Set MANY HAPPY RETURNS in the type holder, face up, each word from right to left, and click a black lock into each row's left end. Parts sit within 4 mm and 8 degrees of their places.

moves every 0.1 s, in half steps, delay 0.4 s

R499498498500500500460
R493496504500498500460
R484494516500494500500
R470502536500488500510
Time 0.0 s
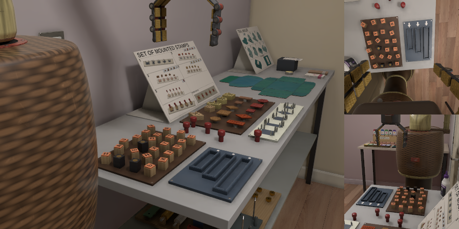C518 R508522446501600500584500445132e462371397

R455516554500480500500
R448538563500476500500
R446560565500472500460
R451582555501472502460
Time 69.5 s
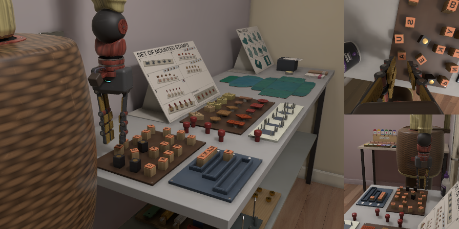C518 R464582454501600500596499473027e461408447

R501498496
hold
hold
hold
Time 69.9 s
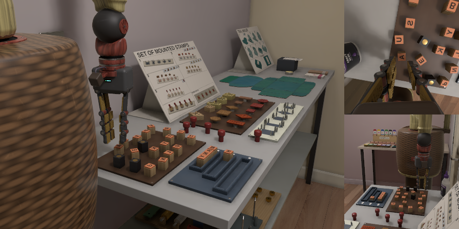C518 R464582454501600500596499473027e460408447

R501510497
R501522497
R501528497
R502524499500500500485
R499518498
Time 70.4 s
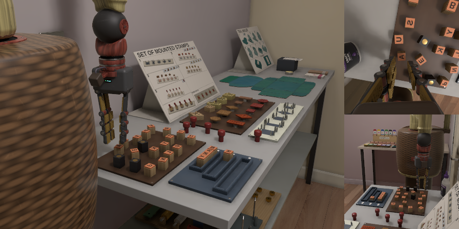C518 R464582454501600500596499473026e461408447

R499510496
hold
R501498497
hold
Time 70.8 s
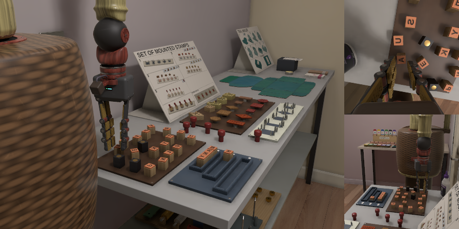C518 R464587454501600500596500473027e462414449

hold
hold
hold
R499486498
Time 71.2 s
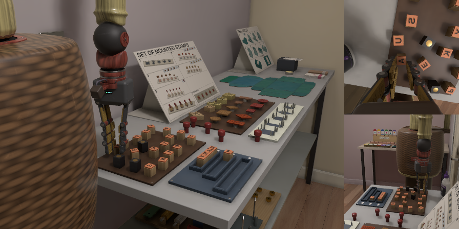C518 R464589454501600500596499473020e462415450

R499474498
R501460497
R504452494
R527458493
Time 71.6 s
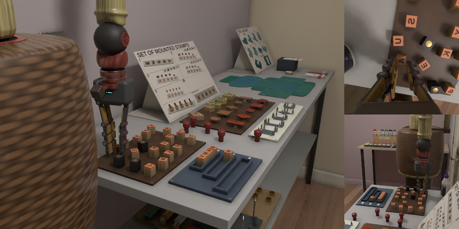C518 R464589454501600500596499473019e462415450

R555470487501504502500
R582484480501508502500
R598488479501510502500
R603494475500512500500
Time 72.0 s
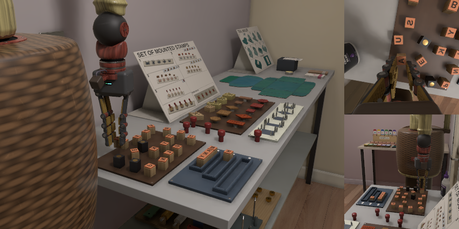C518 R464582454501600500596499473019e461409447

R605494474500514500500
R607498474500514500500
R609498477501514497500
R608500475501512497500
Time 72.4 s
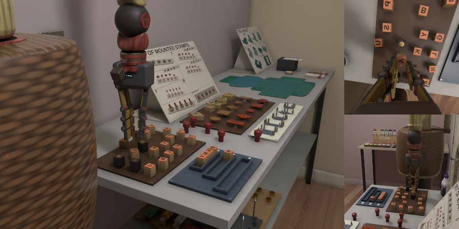C518 R480578451500600500595500469019e472405439

R606502476499512498500
R607502478499512498500
R601506480499512498500
R583512482499510498500
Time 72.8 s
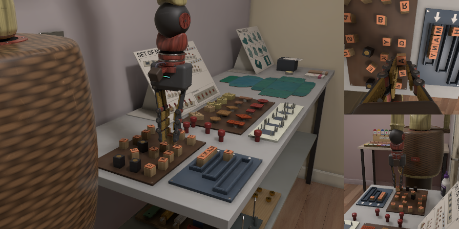C518 R503578447500600501591501459019e488406429

R561516487499506498500
R532522493
R508526497
R494518500
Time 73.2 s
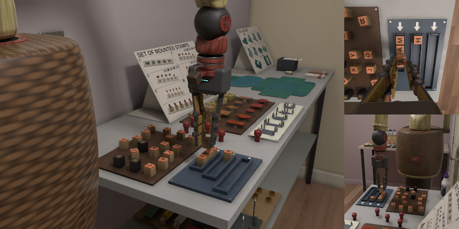C518 R525579442500600500587501452019e500410421

hold
Re497510497
hold
hold
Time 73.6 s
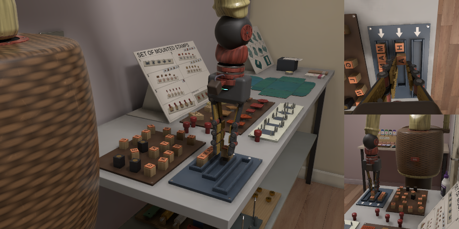C518 R534584440500600500586500449019e505415419

R500502500
R501508502
R499510503
R498510501
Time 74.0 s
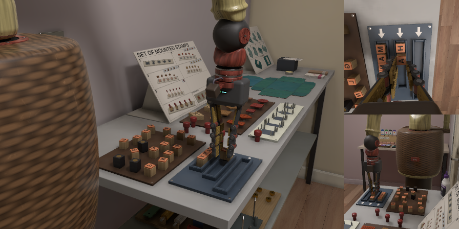C518 R533585440500600500586500449019e505416419

R498508501
R500510500
R501504502
hold
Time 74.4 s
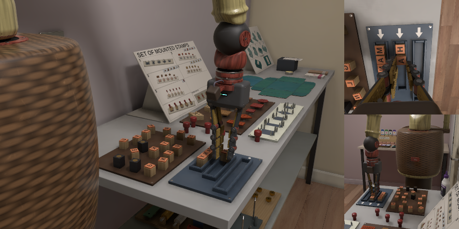C518 R534587441500600500586500449019e506418420

hold
hold
R499496498500500500510
R499496498500500500507
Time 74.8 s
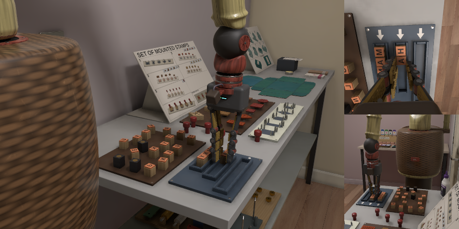C518 R534589441500600500586500449019e506420421

hold
hold
hold
hold
R497486499
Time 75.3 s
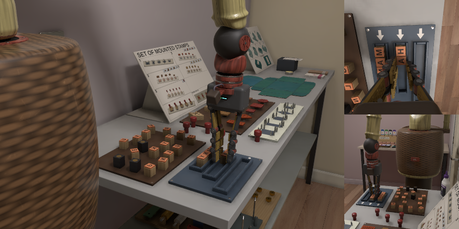C518 R534589441500600500586500449020e506420421

R497468499
R486458509
R466462524
R440474542
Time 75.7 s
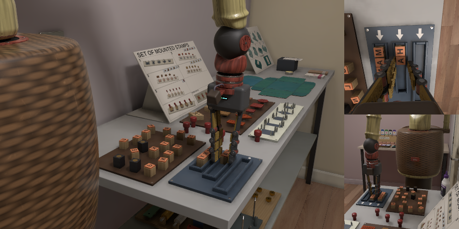C518 R534589441500600500586500449026e506420421

R423482558500498500500
R410488565
R409490567500498500500
R408494565501496502500
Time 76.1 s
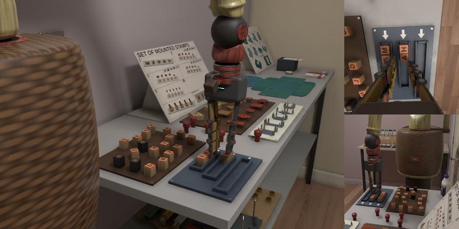C518 R532583442500600500586500449026e503414421

R408494565
R408496565503498501500
R408498565502498499500
R412500564500496500500
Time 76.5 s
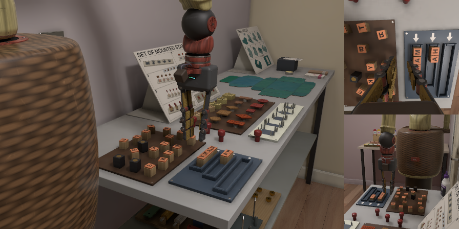C518 R514580457501600500587499450026e490411431

R419502560
R438504547
R458506531503498503500
R477506514
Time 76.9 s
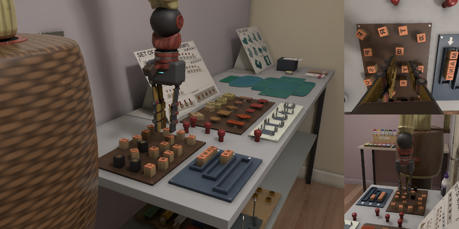C518 R495580471501600500588499452026e476411442

hold
hold
R502496499500500500500
hold
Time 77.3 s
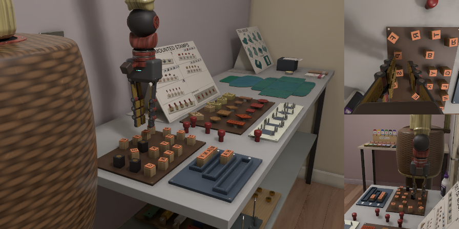C518 R480581482501600500589499454026e465413448

hold
hold
R501510497500502500500
R503522497500504500500
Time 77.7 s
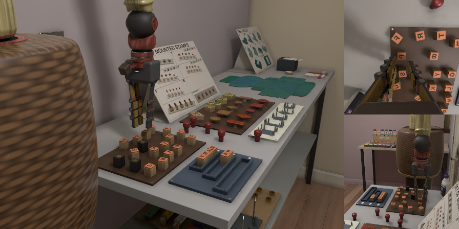C518 R480582483500600500589500454026e465414449

R501528497
R501524497502502499485
R499518498502500499500
R501510496
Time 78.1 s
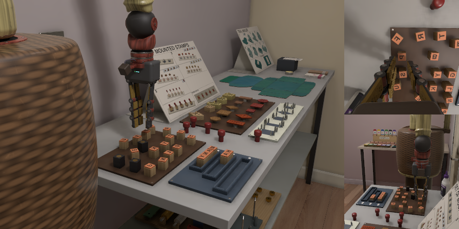C518 R479583483500600500589500454026e465415449

hold
hold
hold
R499498498
